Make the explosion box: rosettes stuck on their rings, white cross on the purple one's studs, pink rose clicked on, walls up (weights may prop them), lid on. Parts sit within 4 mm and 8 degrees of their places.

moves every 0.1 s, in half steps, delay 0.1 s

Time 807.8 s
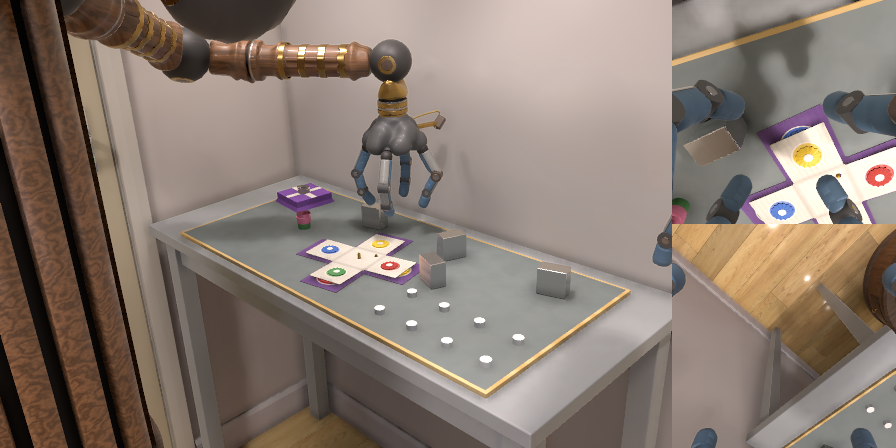C522 R605586408499600500436500577195t500390679i609500679m500609679r391500679e551473329 L522622587501600500592499460092t500556679i556499679m500444679r444500678e418543602

L457508553500532502500
L476516529500518500500
L488514511
Le503508496
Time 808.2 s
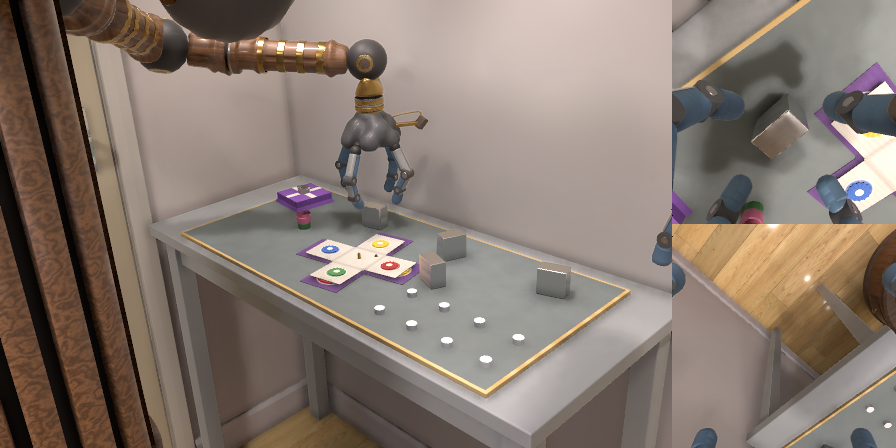C522 R605586408500600500436500577195t500390679i609500679m500609679r391500679e551473329 L512624599501600500578499438092t500556679i556499679m500444679r444500678e408540604

L498498498500500500500
hold
L498502500t500498500i497501500m500503500r502500500
L500518500500502500500t500492500i492501500m500509500r508500500
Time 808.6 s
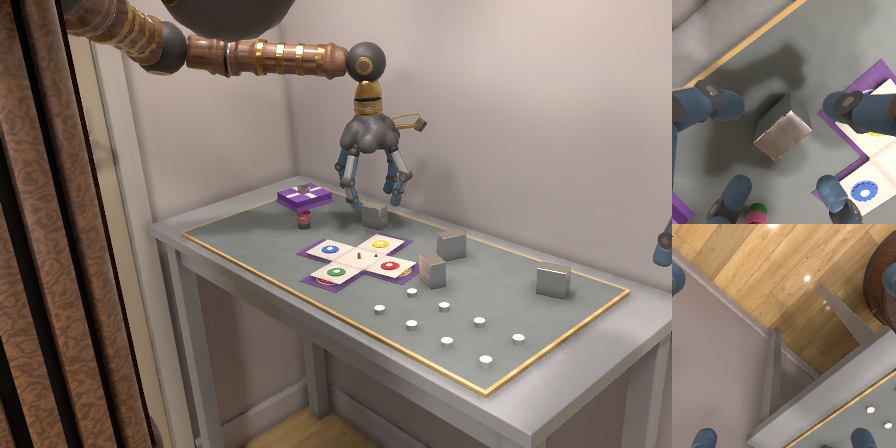C522 R605586408499600500436500577195t500390679i609500679m500609679r391500679e551473329 L512625599500600500578500437092t500556679i556499679m500444679r444500678e408541604

L500534500t500489500i488500500m500512500r511500500
L500540500t500489500i488500500m500512500r511500500
L498536500502500500500t500489500i488500500m500513500r511500500
L498522500t500489500i488500500m500513500r511500500
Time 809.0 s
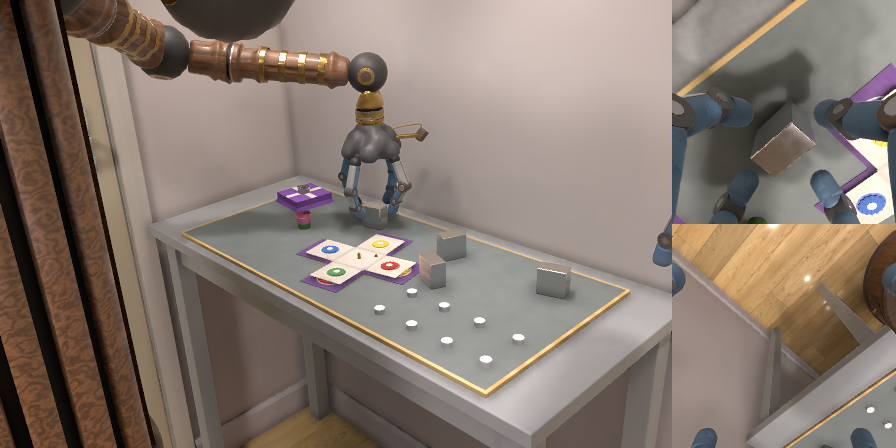C522 R605586408500600500436500577195t500390679i609500679m500609679r391500679e551473329 L512631599500600500578500437070t500545679i545500679m500455679r454500678e409543603

Lt500489500i488500500m500513500r511500500
Lt500489500i488500499m500513499r511500500
Lt500489500i487500500m500501499r512500500
Lt500501499i488500500r512500500
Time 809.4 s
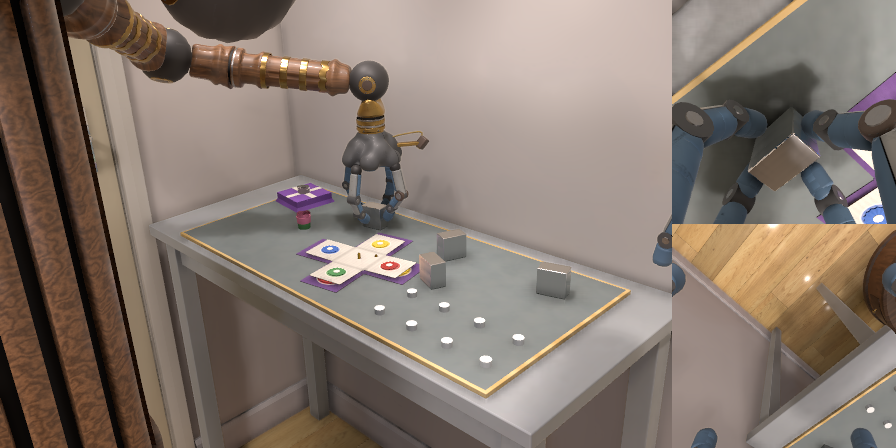C522 R605586408500600500436500577195t500390679i609500679m500609679r391500679e551473329 L512634599500600501577501437046t500532679i531500679m500467680r467500679e410544602

Li489500500m500500498r512500500
Lt500503499i499500500r505500500
Lt500494498i491500495m500510496r508500496
Lt500481492i474500483m500528487r525500484
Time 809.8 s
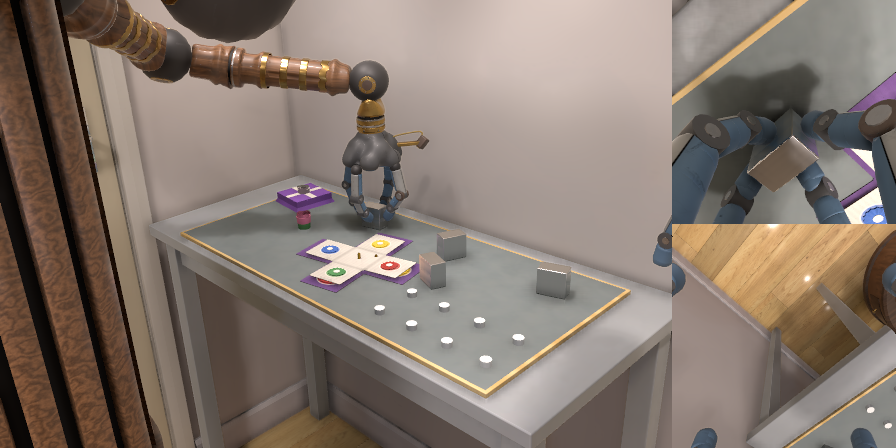C522 R605586408499600500436500577195t500390679i609500679m500609679r391500679e551473329 L512634599500600501577500437049t500533679i522500681m500464680r476500680e410544602

Lt500471484i459500470m500542475r539500471
Lt500475486i463500474m500538478r535499475
Lt500478488i467500478m500534481r531499479
Lt500479489
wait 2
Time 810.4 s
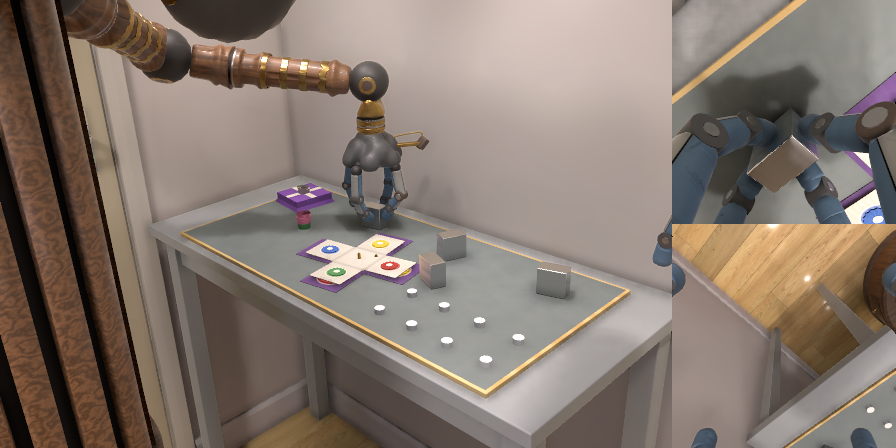C522 R605586408499600500436500577195t500390679i609500679m500609679r391500679e551473329 L512634599500600501577500437043t500529678i521500679m499467679r478501678e410544602

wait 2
L496494501
hold
Lt500477487i465499476m501536479r533499477
Lt500474485i461499472m501540475r536499474
Lt500471483i458500469m501544472r540499470
L498492500t500470482i456500466m501546470r542499468
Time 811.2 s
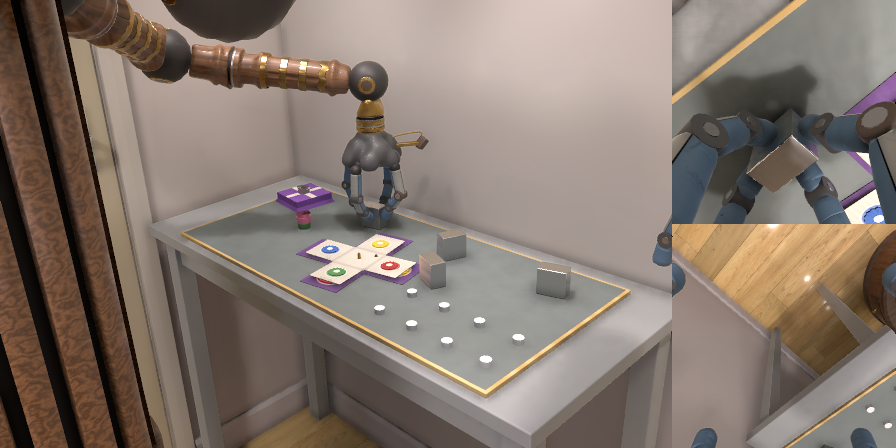C522 R605586408499600500436500577195t500390679i609500679m500609679r391500679e551473329 L512634599500600501577500437043t500529678i521500679m500467679r478500678e409544602

L498476500
L503458496500502500500
L514446484500506500500e520482505
L531440466500510500500
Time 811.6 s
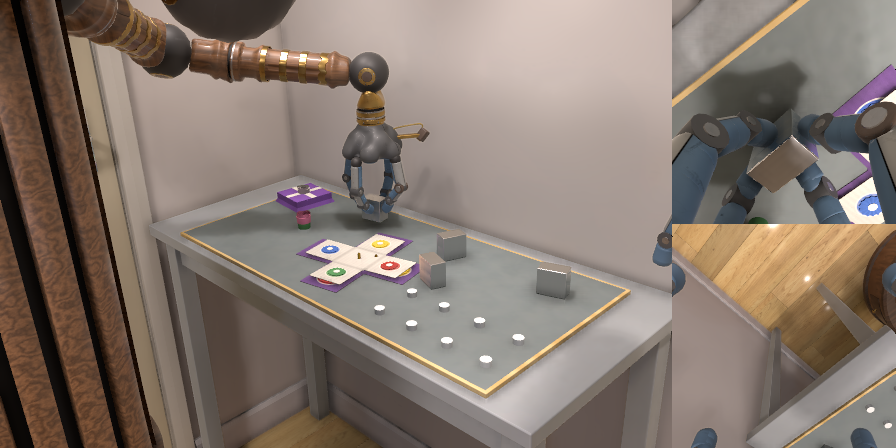C522 R605586408500600500436500577195t500390679i609500679m500609679r391500679e551473329 L513629599500600501577500436043t500529678i521500679m500467679r478500678e409542603

L551456448500514500500
L567474436500518500500
L574486427498520500500
L574486427500520500500e588498475
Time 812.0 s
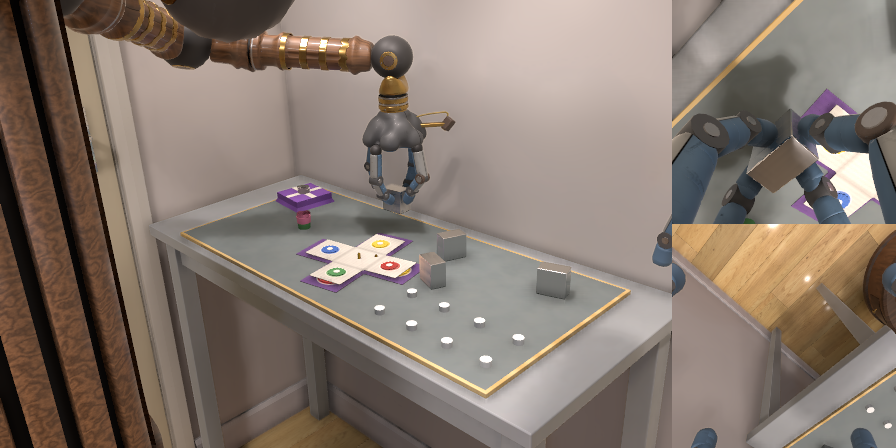C522 R605586408500600500436500577195t500390679i609500679m500609679r391500679e551473329 L526621587500600500568500427043t500529678i521500679m500467679r478500678e421538603

L572484427500520500500
L570484429500520498500
L572484429500520498500
L572484427500520498500
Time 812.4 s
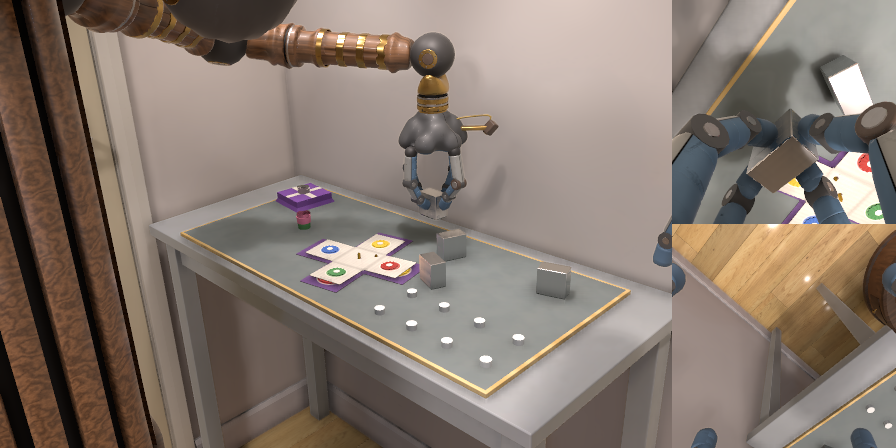C522 R605586408499600500436500577195t500390679i609500679m500609679r391500679e551473329 L543619570500600500556501417043t500529678i521500679m500467679r478500678e440537597

L574484429500520498500
L572484429500520498500e586492449
L572486429500520500500e582494442
L568490430500518498500i457499467m500546469r541499469
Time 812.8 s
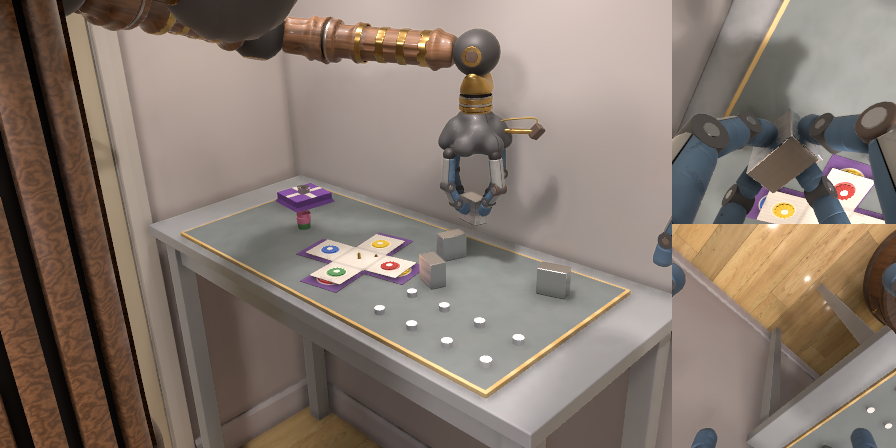C522 R605586408499600500436500577195t500390679i609500679m500609679r391500679e551473329 L560617554499600500543501410043t500529678i521500679m500467679r478500678e459534588

L558504441500516498500
L544522455500512498500
L526532475500508498500
L510536489
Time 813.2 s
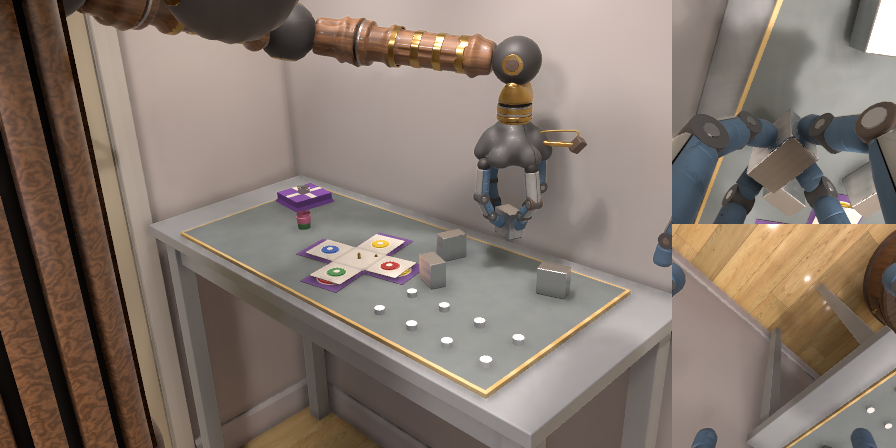C522 R605586408499600500436500577195t500390679i609500679m500609679r391500679e551473329 L572619543499600500533501406043t500529678i521500679m499467679r478500678e474533575

L498534498
L496528501
L498524502
L496524499
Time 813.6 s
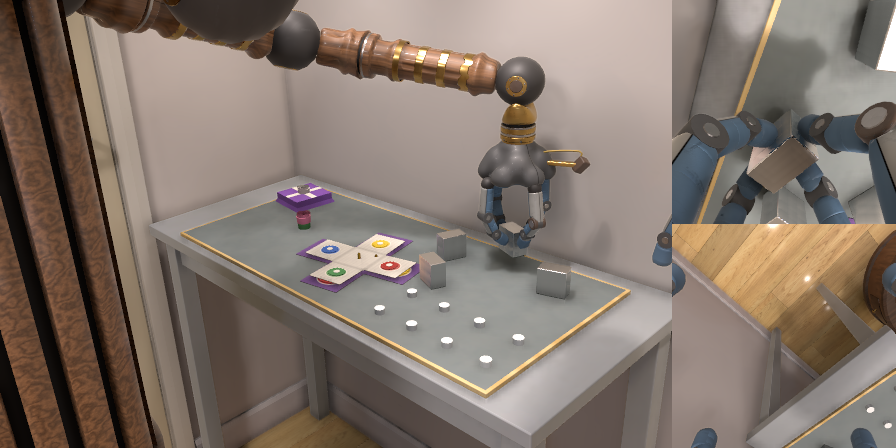C522 R605586408500600500436500577195t500390679i609500679m500609679r391500679e551473329 L574628542500600501532501405043t500529678i521500679m499467679r478500678e475537572

L496522499
L496518499
L496510499
hold
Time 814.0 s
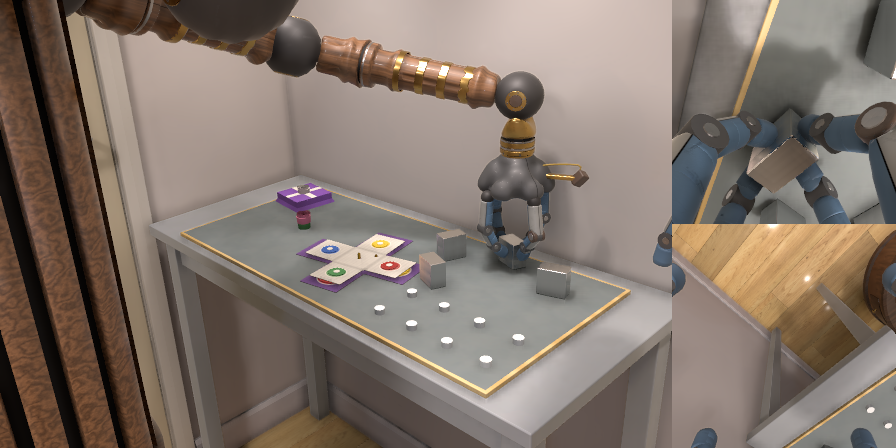C522 R605586408499600500436500577195t500390679i609500679m500609679r391500679e550473329 L574634541500600500532500405043t500529678i521500679m499467679r478500678e476540570

L498494502
L498494502
L498496500t500477487i466499478m501537479r532498479
Lt500492496i487500494m500514494r512499494
Lt500501500i501500500m500500501r499500500
L496498501t500501500m500499500
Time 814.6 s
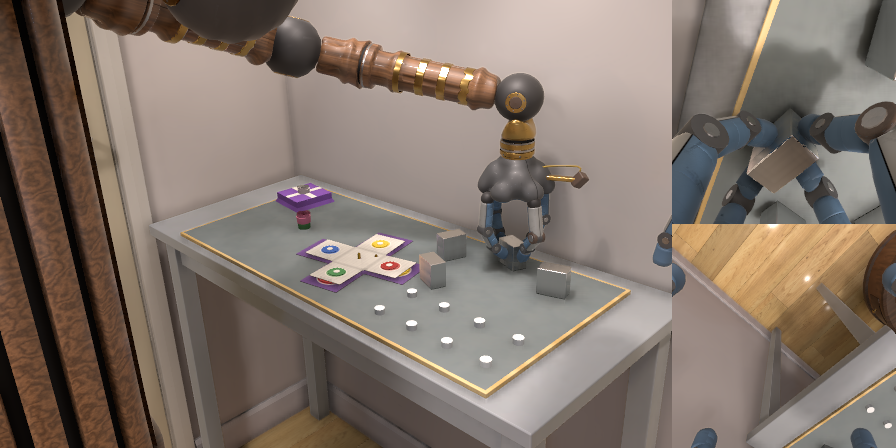C522 R605586408499600500436500577195t500390679i609500679m500609679r391500679e550473329 L574634541500600501532501405044t500529678i521500679m499466679r478500679e476540570

Lt500501499i501500499m500499499r499500499
Lt500501499i501500499m500498499r499500499
Lt500505500i507500500m500495500r493499500
Lt500513501i520500500m501489500r481499500
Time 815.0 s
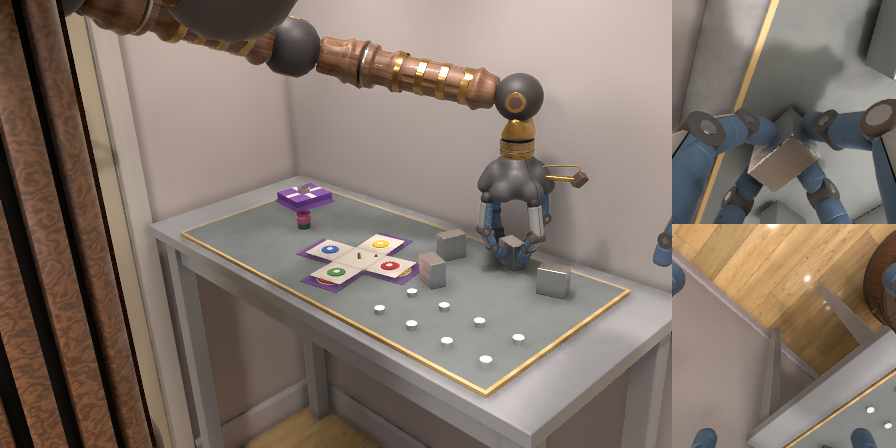C522 R605586408499600500436500577195t500390679i609500679m500609679r391500679e551473329 L574634541500600501532501405048t500532678i523500679m499464679r475501679e476540570

Lt500517501i523500500m501485500r478499500
Lt500518500i523500500m501483500r478500500
Lt500514500i517500500m500486500r484500500
Lt500507500m500492500
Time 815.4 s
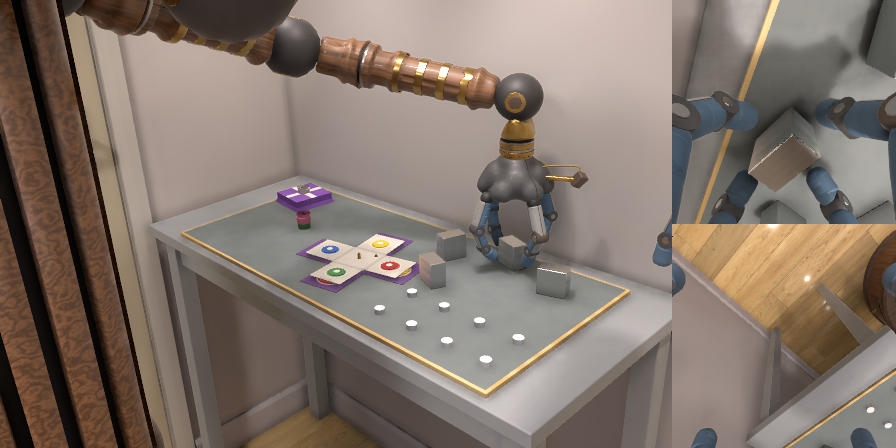C522 R605586408499600500436500577195t500390679i609500679m500609679r391500679e551473329 L574634542500600501532501405081t500550679i545500679m500450679r454500678e475540570

Lt500501500m500498500
Lm500502500
L498494500
L498476500
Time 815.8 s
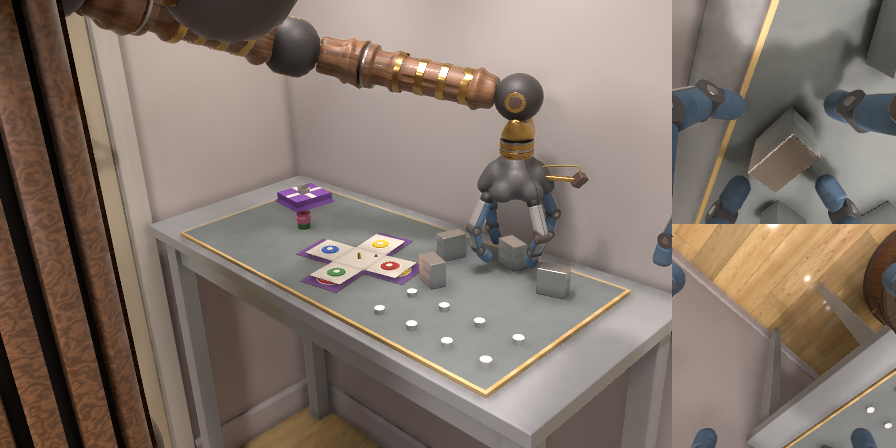C522 R605586408499600500436500577195t500390679i609500679m500609679r391500679e551473329 L574634542500600501532501405094t500556679i556500679m500443679r445500679e476540570

L499456494500498500500
L505444474500484500500
L515446452498468500500
L523468432500454500500e536500456
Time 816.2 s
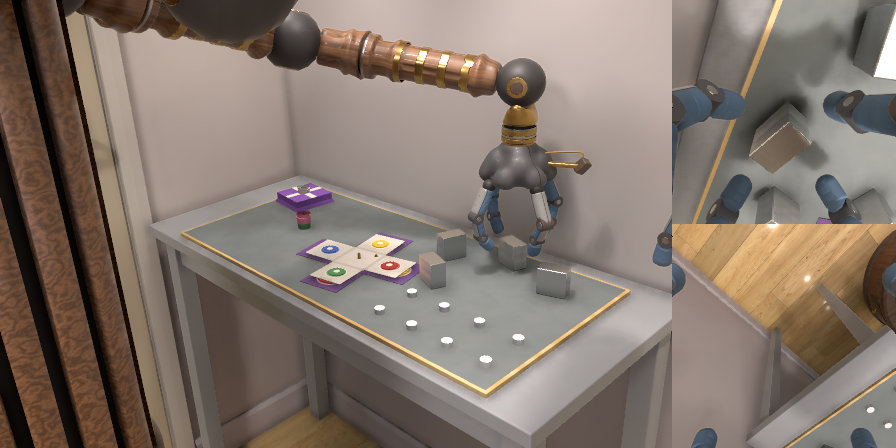C522 R605586408500600500436500577195t500390679i609500679m500609679r391500679e551473329 L574626539500600501537500407092t500556679i556500679m500444679r445500679e476536571

L527494421500446500500
L525508417500446500500
L525508423500448500500
L518506440500460498500
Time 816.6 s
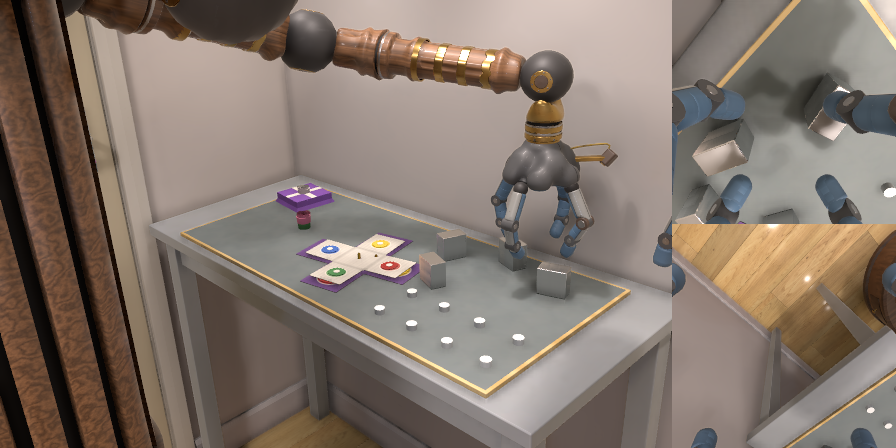C522 R605586408499600500436500577195t500390679i609500679m500609679r391500679e551473329 L581623523500600500569501428092t500556679i556500679m500444679r445500679e484537561

L511504461500474498500
L502502482500486498500
hold
hold
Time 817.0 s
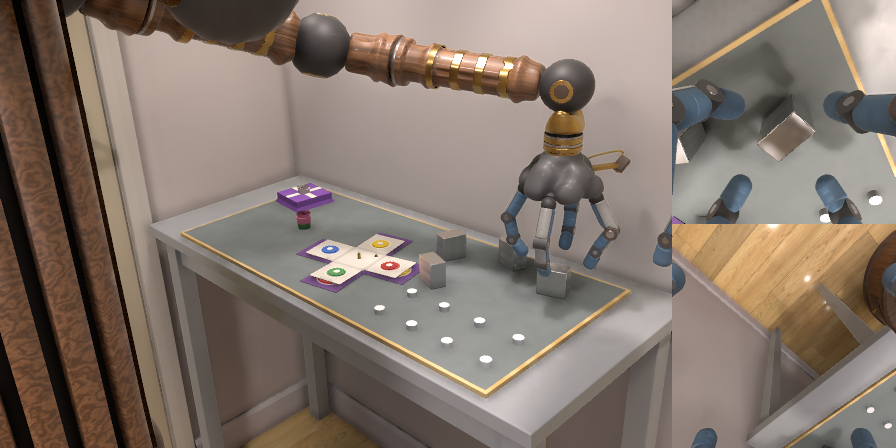C522 R605586408500600500436500577195t500390679i609500679m500609679r391500679e551473329 L584625513500600501584501445092t500556679i556500679m500444679r445500679e489538553

hold
L498516500498502500500t500498500i497500500m500503500r502500500
L498534498t500492500i492500500m500509500r508500500
L496540499t500489500i488500500m500512500r511500500
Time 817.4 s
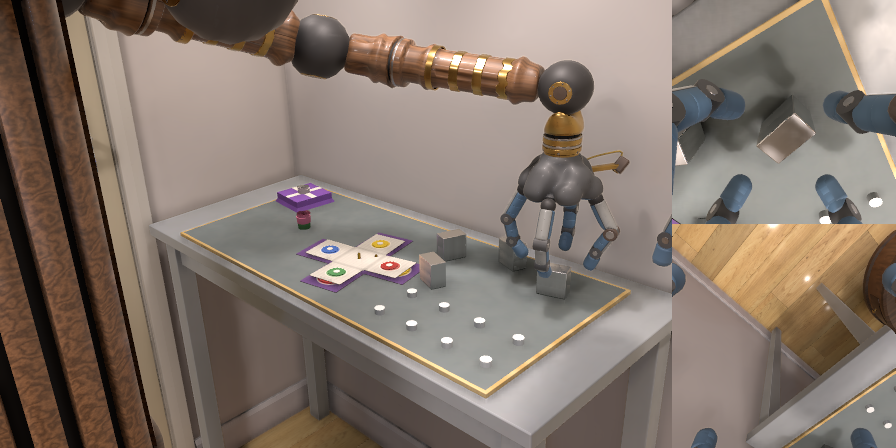C522 R605586408500600500436500577195t500390679i609500679m500609679r391500679e551473329 L584626513500600500584500445091t500555679i555500679m500445679r445500679e488539553

L496536499t500489500i488500500m500512500r511500500
L496522499t500489500i488500500m500512500r511500500
Lt500489500i488500500m500512500r511500500
Lt500489500i488500500m500513500r512500500
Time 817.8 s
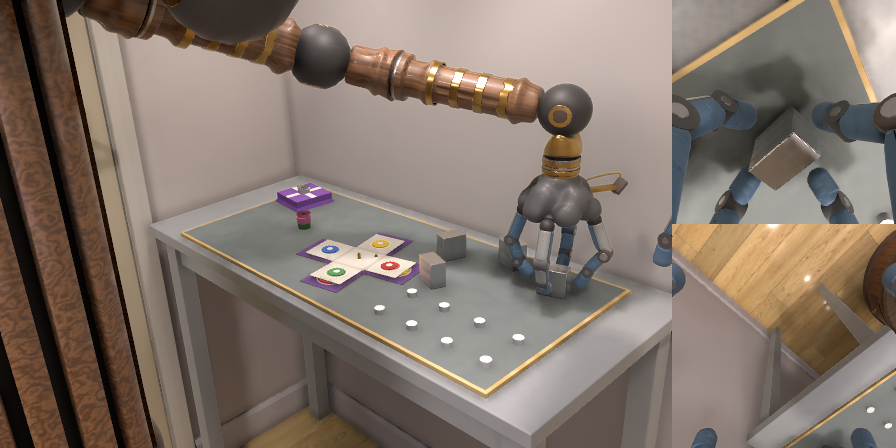C522 R605586408499600500436500577195t500390679i609500679m500609679r391500679e551473329 L584634513500600500583500445064t500542679i542500679m500458679r457500679e488542551

Lt500489500i487500500m500513500r512500500
Lt500489500i487500500r512500500
Lt500501500i487500500m500500499r512500500
Li494500500r512500500
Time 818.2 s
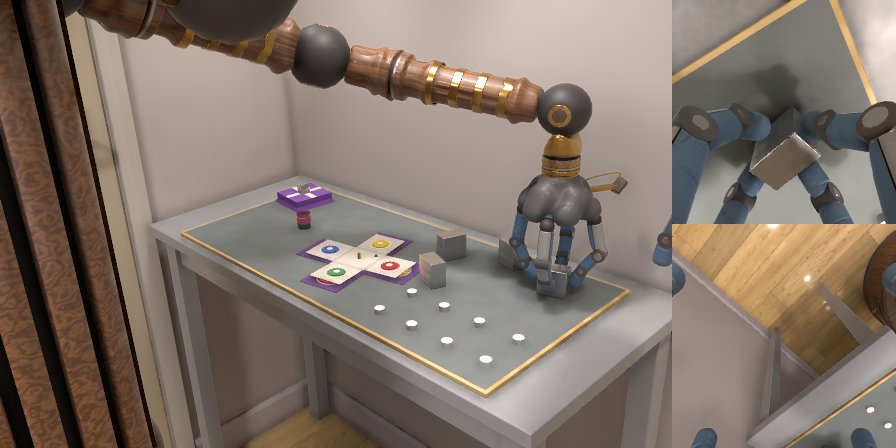C522 R605586408500600500436500577195t500390679i609500679m500609679r391500679e551473329 L584634513500600500583500445045t500532680i527500680m500467681r471500679e488542551

Lt500502498i496500499r506500499
Lt500488496i489500494m500515494r509500494
Lt500476490i472500482m500533484r526500482
Lt500468483i460500470m500544473r538500471
